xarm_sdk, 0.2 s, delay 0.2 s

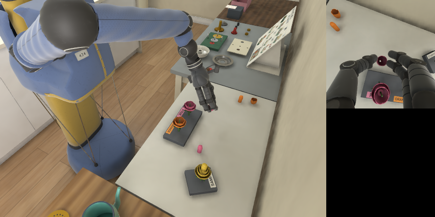R 825 -6 114, 54 -5 -84, 16 -98 16, 26, tips 0 -20 178, 15 29 178, -15 28 181. Base. Camera 939 -704 749, -32 63 -70, 89 46 0
arm.set_servo_cartesian([825.0, -6.0, 113.5, 169.4, -31.2, 14.7])
arm.set_gripper_position(143)
arm.move_thumb(0.0, -19.8, 177.8)
arm.move_index(15.2, 29.1, 178.5)
arm.move_middle(-15.2, 27.5, 181.0)
base.move(0.0, 0.0, 0.0)

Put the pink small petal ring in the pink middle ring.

arm.set_servo_cartesian([781.3, -31.2, 141.2, 168.6, -31.3, -2.5])
arm.set_gripper_position(62)
arm.move_thumb(0.0, -15.5, 176.5)
arm.move_index(15.2, 29.0, 178.6)
arm.move_middle(-15.2, 22.3, 180.0)
base.move(-0.2, 0.0, 0.0)
